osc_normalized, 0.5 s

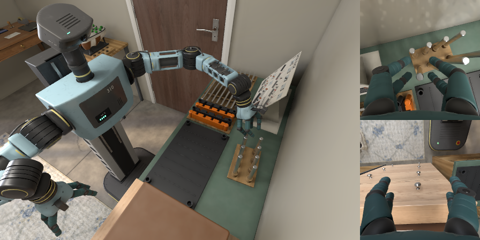R 302 -341 255, 0 0 -100, 0 100 0, 112, tips 19 -66 131, 19 66 131, -19 66 131, -19 -66 131. L 657 286 180, 45 -9 -89, -20 -98 0, 34, tips 19 25 131, 19 -25 131, -19 -25 131, -19 25 131. Base. Camera 707 -274 835, -41 52 -75, 83 55 -7

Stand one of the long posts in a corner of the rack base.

[0.000, 0.000, 0.000, 0.000, 0.000, 0.000, -1.00, 0.000, 0.000, 0.000, 0.000, 0.000, 0.000, 0.000, 0.000, 0.000, 0.000, 0.000, 0.000, -0.001, 0.000, -0.003, 0.000, 0.000, 0.000, 0.48, 0.000, -0.021, 0.001, 0.000, 0.011, 0.003, 0.000, 0.118, -0.032, 0.000, -0.118, -0.032, 0.000, 0.000, 0.000]
